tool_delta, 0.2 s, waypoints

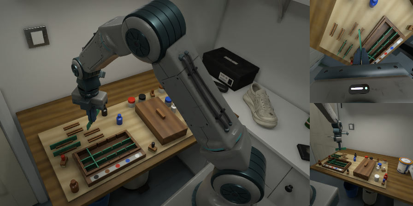R -179 627 622, -1 100 0, 97 1 -22, 2. Base. Camera 787, 6 65 76, 100 -9 0

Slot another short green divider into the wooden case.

R486514499499500482498 B500500500
